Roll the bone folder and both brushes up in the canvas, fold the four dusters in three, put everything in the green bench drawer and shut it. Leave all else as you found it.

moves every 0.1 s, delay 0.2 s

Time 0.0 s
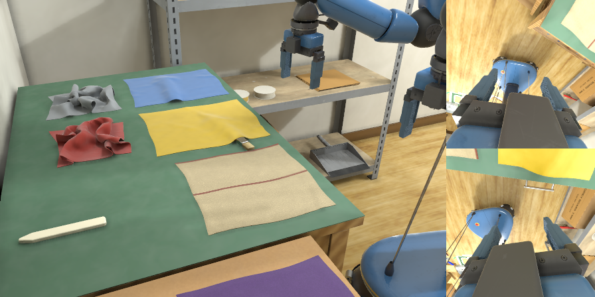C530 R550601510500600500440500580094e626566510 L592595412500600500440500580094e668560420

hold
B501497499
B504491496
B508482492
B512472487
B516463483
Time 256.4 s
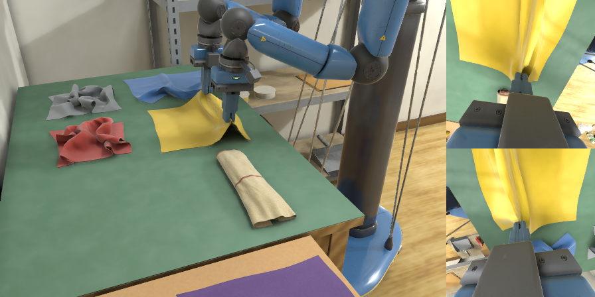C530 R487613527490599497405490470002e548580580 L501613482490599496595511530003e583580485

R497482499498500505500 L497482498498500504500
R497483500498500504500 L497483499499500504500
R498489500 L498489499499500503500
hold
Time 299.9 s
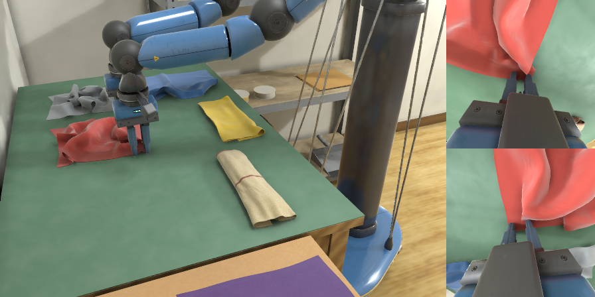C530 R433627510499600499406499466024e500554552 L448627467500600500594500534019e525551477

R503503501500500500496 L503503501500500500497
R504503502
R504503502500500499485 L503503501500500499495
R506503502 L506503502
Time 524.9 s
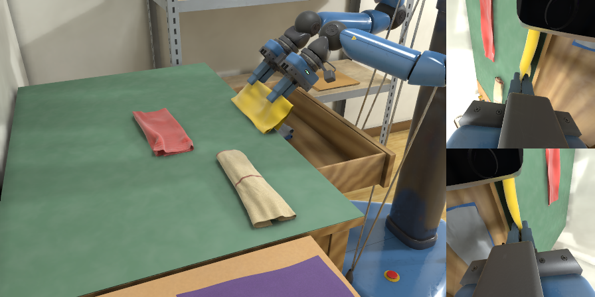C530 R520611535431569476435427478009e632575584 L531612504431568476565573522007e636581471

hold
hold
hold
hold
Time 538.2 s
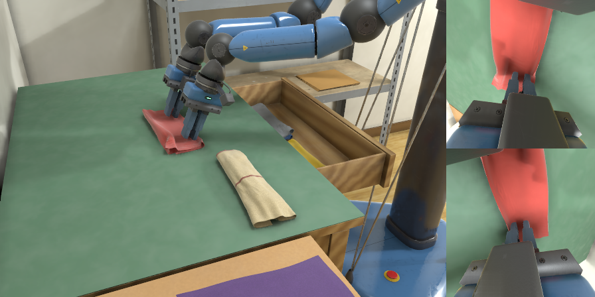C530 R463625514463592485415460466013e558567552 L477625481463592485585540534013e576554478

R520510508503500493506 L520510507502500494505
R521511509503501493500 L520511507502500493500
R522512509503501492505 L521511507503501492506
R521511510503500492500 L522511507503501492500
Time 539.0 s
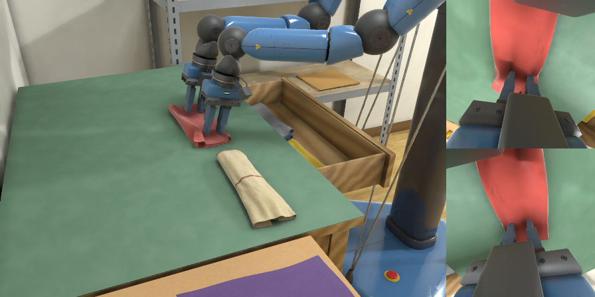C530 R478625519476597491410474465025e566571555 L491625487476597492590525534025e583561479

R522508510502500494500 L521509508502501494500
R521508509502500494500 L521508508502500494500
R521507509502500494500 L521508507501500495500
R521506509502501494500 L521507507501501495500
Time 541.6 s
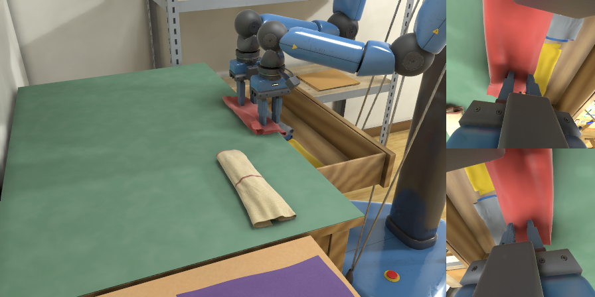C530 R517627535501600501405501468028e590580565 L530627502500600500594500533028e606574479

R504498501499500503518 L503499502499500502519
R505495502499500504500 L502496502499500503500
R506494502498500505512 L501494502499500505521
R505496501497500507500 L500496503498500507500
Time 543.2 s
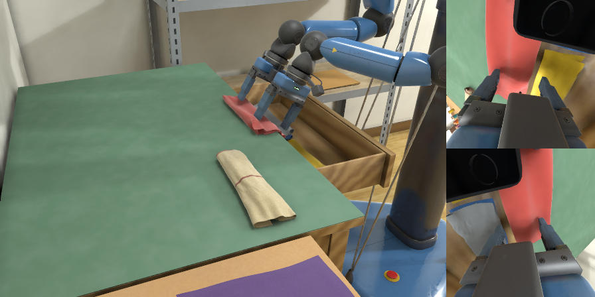C530 R520628536449584482420446473075e622578579 L531629505451585483581552528086e628580475

R497503498494500516500 L497505498494500516505
R497502499495500515500 L497504498494500516500
R496501499495500514500 L496503499495500514500
R495502498496500510500 L494503498496501510500
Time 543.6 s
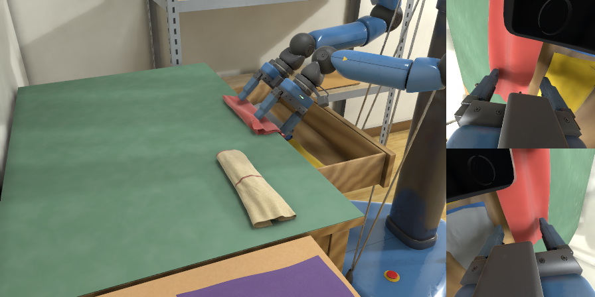C530 R519630536432569477434428478078e629576583 L530631505433570477566571523091e633580473

R493503497498499506503 L491503497498501506500
R490502496499500504500 L488503495499500504500
R489501496498500503500 L487502495499500504500
R493501497499500502500 L491501496
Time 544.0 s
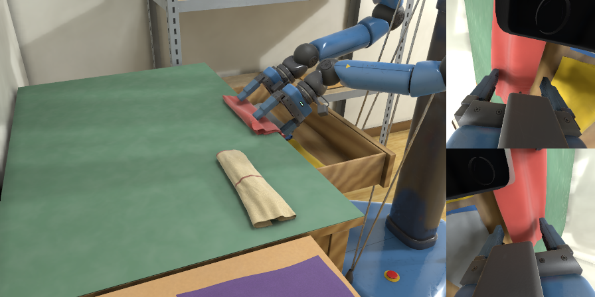C530 R516631535423559473445419481078e631575584 L526633504423559474556581519091e634581472

R498501499500500501500
hold
R500499500
hold
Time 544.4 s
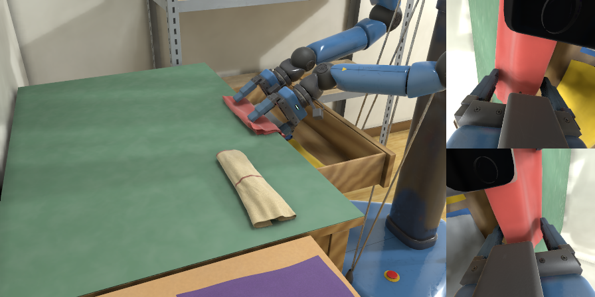C530 R514632534422556473447417482081e629576583 L523633502422557474553582518091e633580473

hold
R498499499 L498499500499499500500
R496498499500500501497 L496497499499499501496
R497498499500500502500 L496496499
R499498499 L499496499500500501488
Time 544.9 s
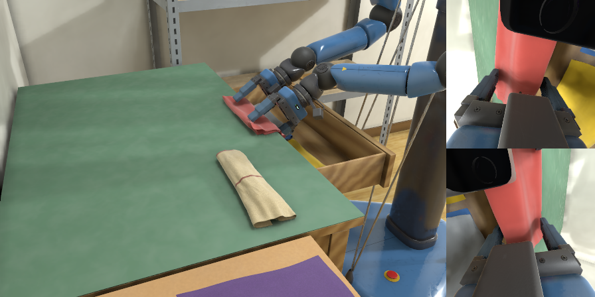C530 R513631533422556473447417482081e629576582 L523633502422556473553583518091e632580474

R501497500 L502495501
R504496502499500500486 L505495502499500501490
R506496503 L507495503499500501490
R507496502500500500490 L508495503500500500490
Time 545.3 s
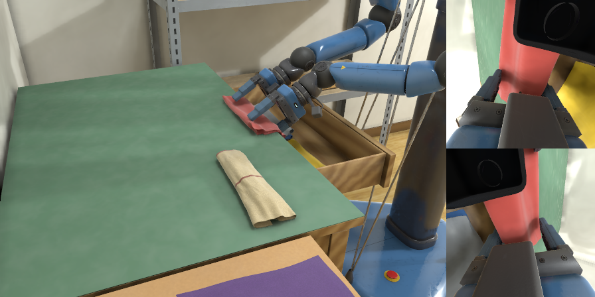C530 R513630533421555473448416482078e629576582 L522631502421555473552583518079e632580474

R506496502 L508495503500500500490
R505495502500500500491 L507495502500500500483
R505495502 L506495502
R504496501500500500492 L504495502500500500487
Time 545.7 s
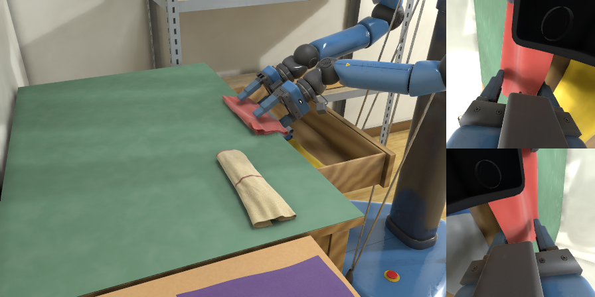C530 R515629534421555472448416482055e631575584 L526629504421554472552584518069e634581473

R503496501 L503495501
R503496501500500500492 L503495501500500500490
R502496501 L502496501
R501496501500500500488 L502497501500500500486
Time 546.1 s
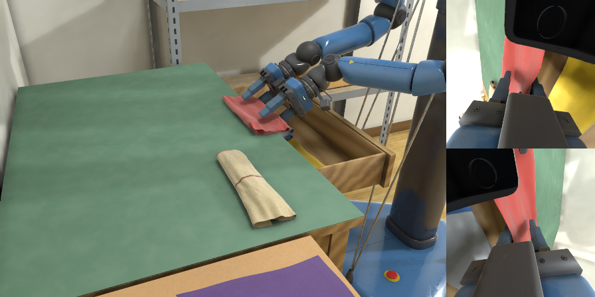C530 R517627535421555473448416482038e633574585 L527627504421554472552584517042e636581472

R502497501 L502497501
R503498501500500500492 L503497501500499500491
L503499501
R502500500500500500495 L502500501500500500494
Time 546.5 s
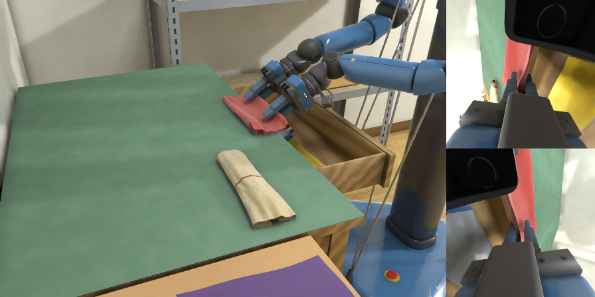C530 R518625535421555473448416482018e634574585 L528626505421554472552584517018e636581471

R502501500500500500495 L501501500500500500494
R501501501 L501501500
R501501501
hold
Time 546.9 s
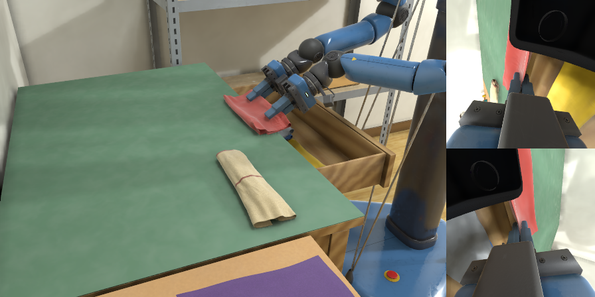C530 R519625535421555472448416482006e635573586 L529625505421554472551584518007e637581471

hold
hold
hold
R500492500501501498500 L501492500501501497500
R501484500502501496500 L502484500502501495500
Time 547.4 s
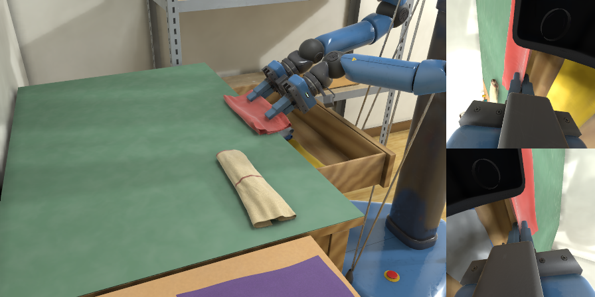C530 R519625535421555472448416482006e635573586 L530625505421554472551584518007e637581471

R502481500502500494500 L502481499503501494500
R502482500502500494500 L501482500503500494500
R501481500502500494500 L501481500502500494500
R500481500503500494500 L501481500502500494500
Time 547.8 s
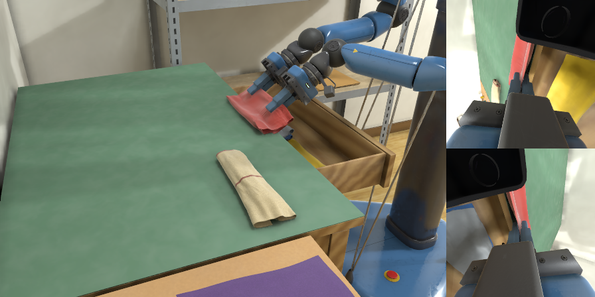C530 R520619536425561474443420481006e635573586 L530619505425561475558579520007e637581470

R501481500502500494500 L502482500502500494500
R504482499502500495500 L504482499501500495500
R509485497501500496500 L508484497501500496500
R513489494501500497500 L513488494501500497500
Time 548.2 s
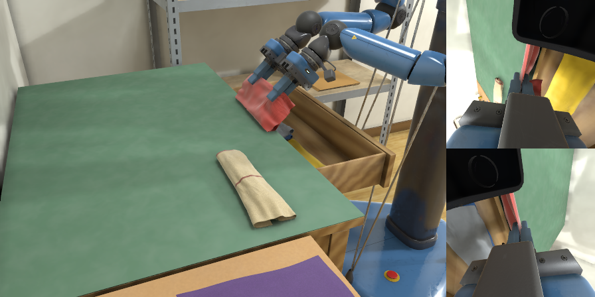C530 R520611536430568477436427478006e633574585 L531611505431568477565573522007e636581471

R516494490501500498500 L516493490
R517498485 L517498486501500499500
R516500481500500499500 L516501481
R514501478 L514501478500499499500
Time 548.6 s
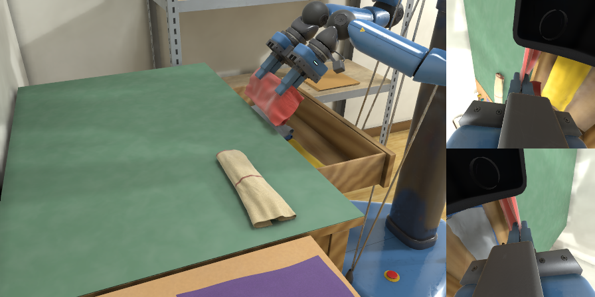C530 R525607533433571478433429477006e632574588 L536607503433571477567571522007e638581469

R512502475 L512502476
R511504474 L511504474
R510505473 L510505473
R510506474 L510506474
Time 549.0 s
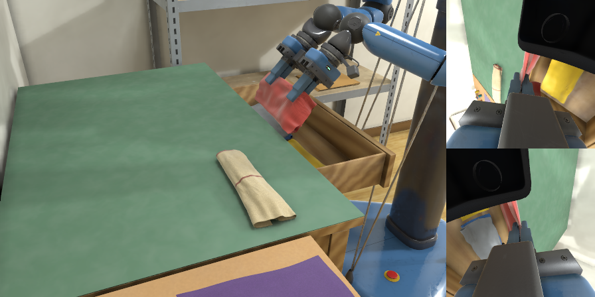C530 R532608522433571478433430477006e626575594 L543608492434572477568569524007e647580464

R509509478 L509509478
R506512482 L507512483
R504517487 L504517487
R503519490 L503520489
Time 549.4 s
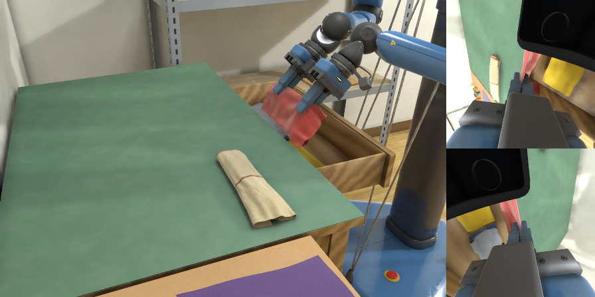C530 R536611511433571478433430477006e617577593 L547611481434572478568569524007e656579461

R502513494 L502513494
hold
hold
R500500501
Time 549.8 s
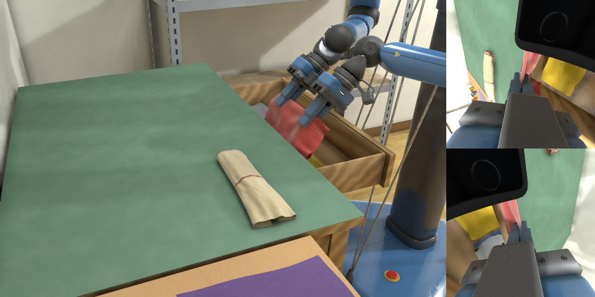C530 R537617508433571478433430477006e614578591 L548617477434572477568569524007e660578460

hold
hold
hold
hold
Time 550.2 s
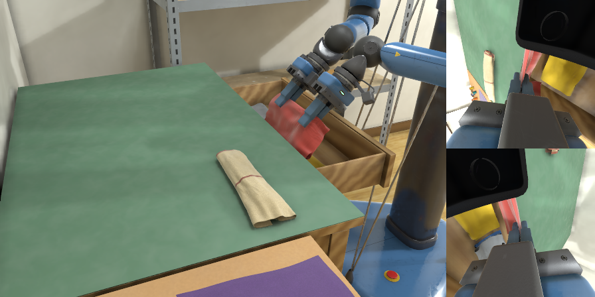C530 R537617508434571478433430477006e614578591 L548617478434572477568569524007e660578460

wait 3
R499507500501500499500 L498507499
R498515499 L497515499
R497518499500499499500 L497518499
R497517499 L497517499
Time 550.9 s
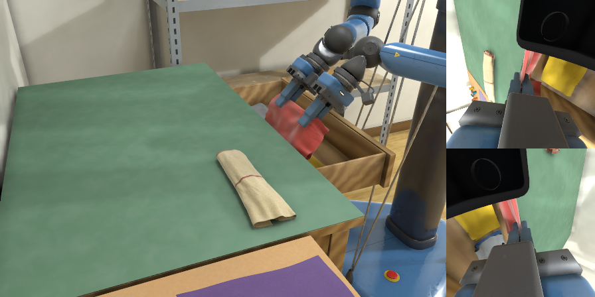C530 R537619508434572478432430477006e614578591 L547619478434572477568569523007e660578460

R497517500 L497517499
R497517500 L497517499
R498518499 L497517499
R498517499 L497517499
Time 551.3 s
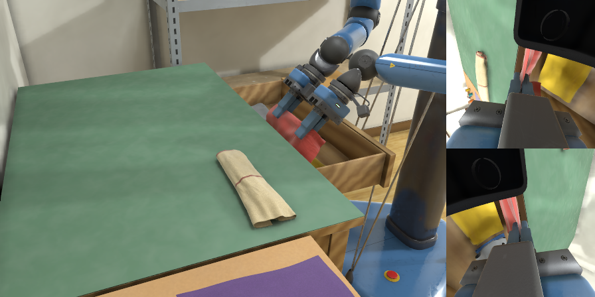C530 R535626507435572477432431476006e614578589 L546627477434572477568569523007e659578461

R501516500500500499500 L501516500501501499500
R506515502501500498500 L506515502501501498500
R510513504501500497500 L511514504501500497500
R513513506501500497500 L514513505501500497500
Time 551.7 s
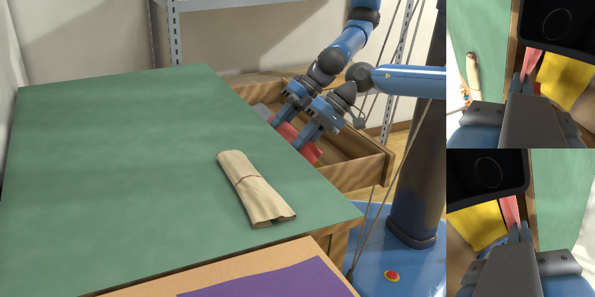C530 R535634507435573478431431476006e614578588 L545634477435572478568569524007e657579462

R514513506502500495500 L514513505502500495500
R514514505503500493500 L514513505502500493500
R514514505503500492500 L513513505502500492500
R514513506503500492500 L513514505503500492500
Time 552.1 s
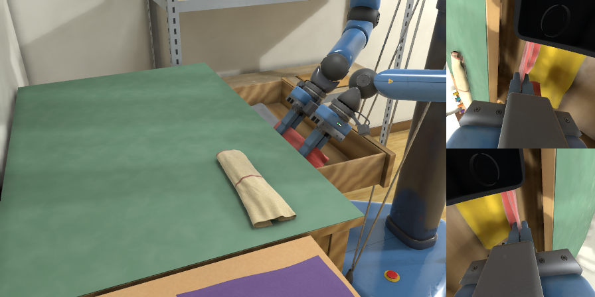C530 R540640509439577479428436475006e614578590 L550640479439576479572565525007e659578461

R514513506502500493500 L513513505503500493500
R514513505502500493500 L514513505503500493500
R514513505503500493500 L514513505503500493500
R512512505503500493500 L513512505502500493500
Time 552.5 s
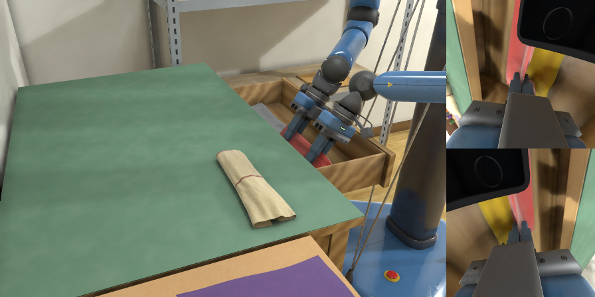C530 R545645511447583482422444473006e614578590 L555645481447583482578556527007e658578460

R507507503 L508507503
R502502501500500498500 L502502501501500498500
hold
L500500500
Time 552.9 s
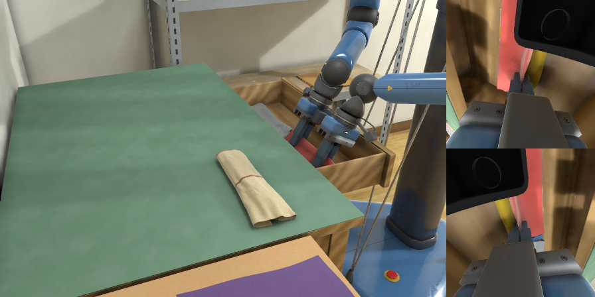C530 R551651513456588485417453471006e613578590 L561651483455588484583548528007e658578460

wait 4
R500500500500500500505 L500499500500500500505
R500499500 L501499500500500500504
R501498500500500501515 L501499500500500501515
L501499500
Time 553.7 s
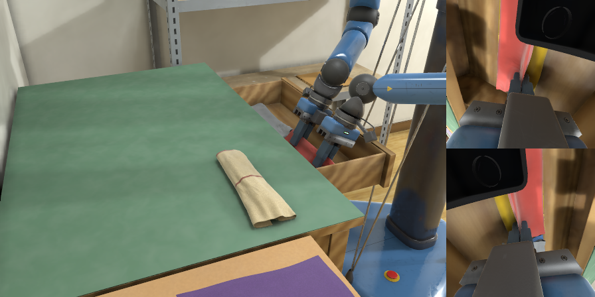C530 R551651513456589485416454471006e614578590 L561651483456588485584547529007e658578461

R500499500 L501498500
hold
R501498500 L501498500
R505493502 L505493502500500499500
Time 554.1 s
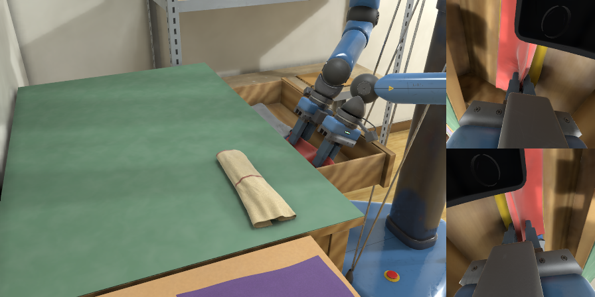C530 R551650513456588485417453471021e614578590 L562650483455588485583547529011e659578460

R510487504500500499500 L510487504
R510483503 L511484504500500499500
R508483503501500499503 L508483503500500499500
R505483501501500498500 L505483502501500498503
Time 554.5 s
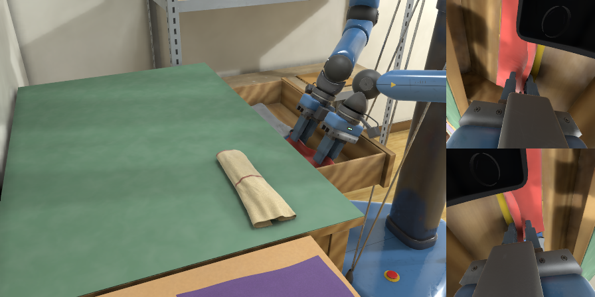C530 R553648514456588485416453471021e614577592 L563648483456588485584547529022e660578459

R503482500501500497505 L503483500501500497504
R503481499501500497500 L502482499501500496500
R503482499501500497500 L502482499501500497500
R501489499501500498500 L501488499
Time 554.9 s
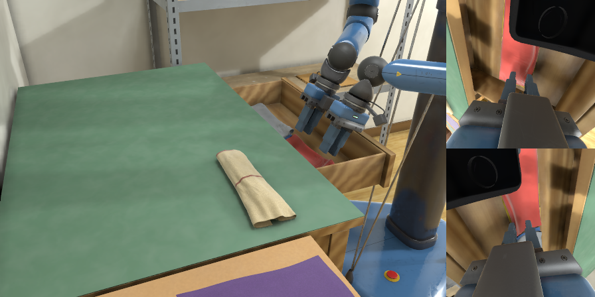C530 R556640515459590486415456471022e615577594 L567640484458590486585544529022e662577457

L501496499500500499500
hold
R500500500
hold
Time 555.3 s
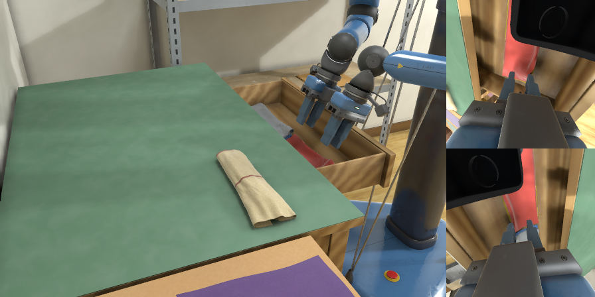C530 R557635514461591487414459470026e614577594 L567635484461591487586541529026e663577458

hold
R498503493502500495493 L502505494502500495494
R497506487504500489486 L504510488504499489487
R497509485504500487500 L503511487505499487500
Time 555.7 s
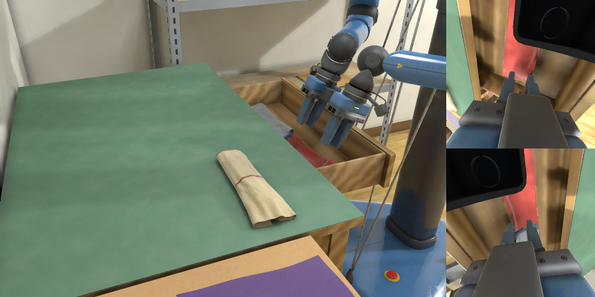C530 R557635514462592487413460470026e614577594 L567635484462592487587540529026e662577458

R497511487505500487488 L503511489505500487482
R498512489505500487500 L503511491504500487500
R499513491504500487500 L503511493504500488500
R499515494503500489500 L502510496504500490500
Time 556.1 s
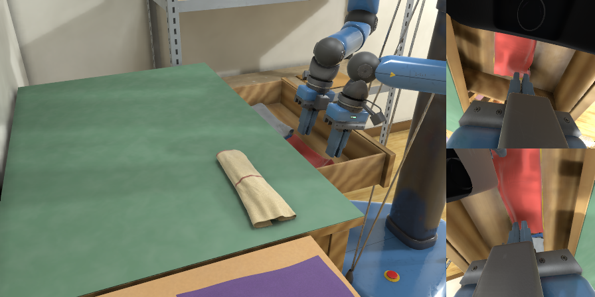C530 R555639508480598494408479468006e610580581 L569640478481598494592520532006e659579464

R499518495503500492500 L501510497503500492500
R500521497503500494500 L501510498502500493500
R500521498502500494500 L501510499502500494500
R500513499 L500505500501500496500
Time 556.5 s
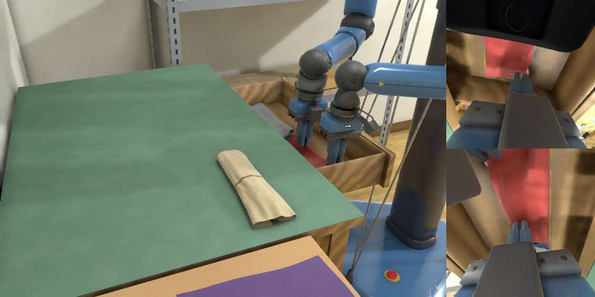C530 R555647505495600499406495467006e604581572 L569645476495600499594505533006e652580467

R500504500500500499500
R501500500
L501500500
hold
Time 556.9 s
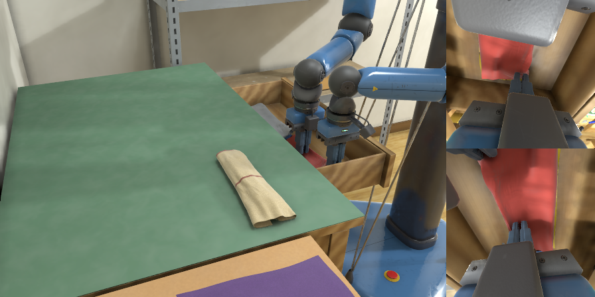C530 R555652505500600500406500467006e602581569 L570647476500600500594500533006e649580468

R500501500
hold
R500501500
R500501500
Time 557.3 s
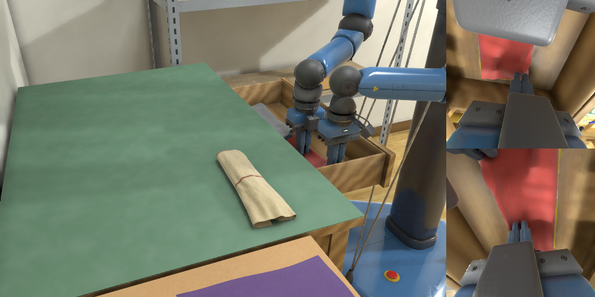C530 R555652505500600500406500467006e602581569 L570647476500600500594500533006e649580468

R500501500
R500501500
hold
R500501500
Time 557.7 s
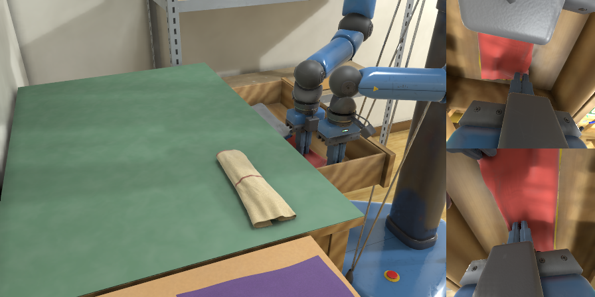C530 R555653505500600500406500467006e602581568 L570647476500600500594500533006e649580468

hold
hold
hold
L500506500
R500501500 L500512499
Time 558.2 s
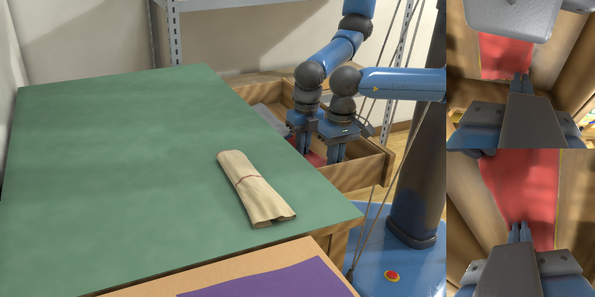C530 R555653505500600500406500467006e602581568 L570647476500600500594500533006e649580468

L500513498
R500501500 L501510498
R500501500 L501507498
R500501500 L502504497
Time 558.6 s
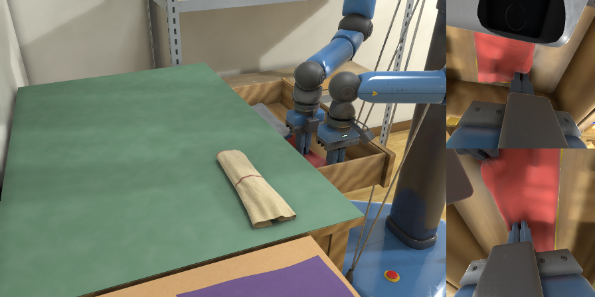C530 R555653505500600500406500467006e602581568 L570650476500600500594500533006e648580468

L502502496
R500501500 L503502496
L503501495
R500501500 L503500495
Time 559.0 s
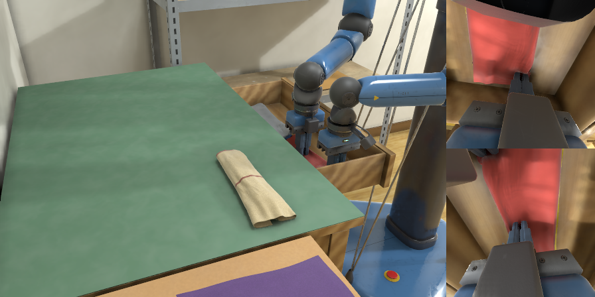C530 R555654505500600500406500467006e602581568 L570653474500600500594500533006e649580468

L502500495
R500501500 L502500496
L501495498
L500490499500500500504
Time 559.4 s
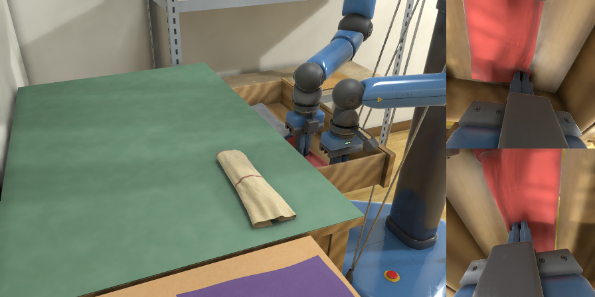C530 R555654505500600500406500467006e602581568 L571653472500600500594500533006e650580468

R500501500 L499484502
L498480505500500500506
L496475508
L494473511
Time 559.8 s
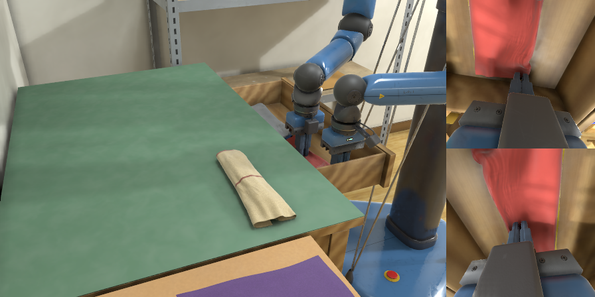C530 R555655505500600500406500467006e601581568 L572649472500600500594500533006e651580468

R500501500 L496483508
hold
R500501500 L500500500
hold
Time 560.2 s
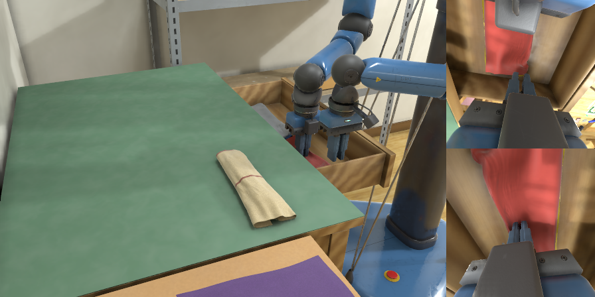C530 R555655505500600500406500467006e601581568 L570640476500600500594500533012e650580468

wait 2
R501484500500500501504 L499485498499500503510
R501467499499500503511 L499471496498500505519
R499459498498500504500 L500468492498500506500
R498458498498500505522 L499470487498500506522
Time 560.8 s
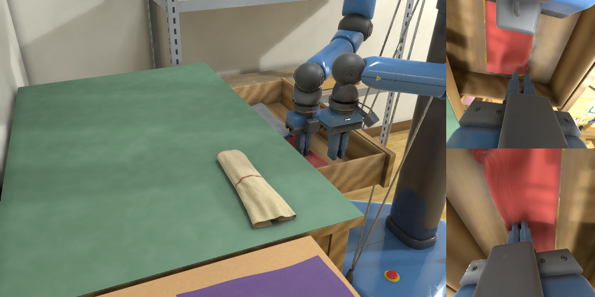C530 R555654505500600500406500467006e602581569 L570639476499600500594501533012e650580468

R495456494498500507500 L495471478498500506500
R492456491498500508512 L491473470497500506509
R489461488498500508500 L488477465497500507500
R487468487497500508507 L486482463497500506507
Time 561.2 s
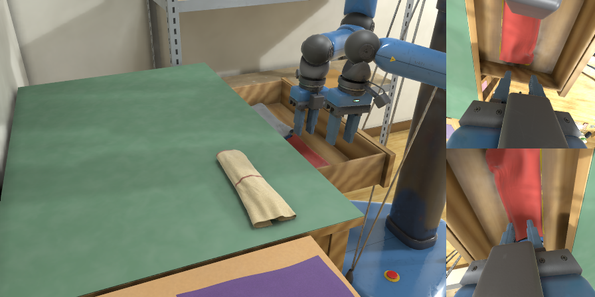C530 R554634503491600496406490467028e604581571 L569624469489599497594512533040e654580468

R486476485 L485487463
R486483483500500501506 L485491465499500501506
R483488479 L483493465500499500500
R479489476501500499506 L481494465500499499507
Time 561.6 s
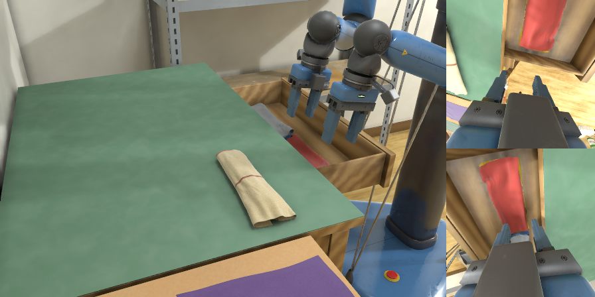C530 R549619498481598493408480468046e601581568 L563615454481598494593520532056e649580470

R476490474500499499500 L480495464
R475491473500499499507 L479496464500500499506
R474493473 L477496465500499499500
R473495473500500499505 L476496467500499499506
